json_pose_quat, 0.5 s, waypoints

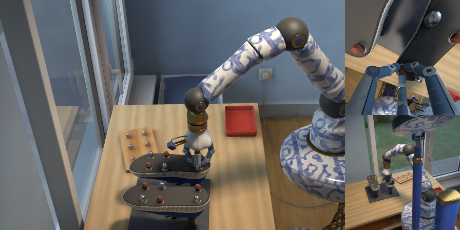R 509 157 171, 0 0 -100, -3 -100 0, 12, tips 0 -15 145, 11 6 145, -13 7 145. Base. Camera 473 1354 1278, 7 -80 -60, -100 -5 -6
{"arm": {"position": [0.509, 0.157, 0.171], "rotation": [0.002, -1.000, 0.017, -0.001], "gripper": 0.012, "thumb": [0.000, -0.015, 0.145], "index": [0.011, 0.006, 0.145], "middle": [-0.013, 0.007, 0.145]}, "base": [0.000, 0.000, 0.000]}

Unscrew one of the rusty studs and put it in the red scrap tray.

{"arm": {"position": [0.509, 0.157, 0.173], "rotation": [0.001, -0.938, -0.345, -0.004], "gripper": 0.000, "thumb": [0.000, 0.001, 0.136], "index": [-0.009, -0.005, 0.131], "middle": [0.010, -0.005, 0.130]}}
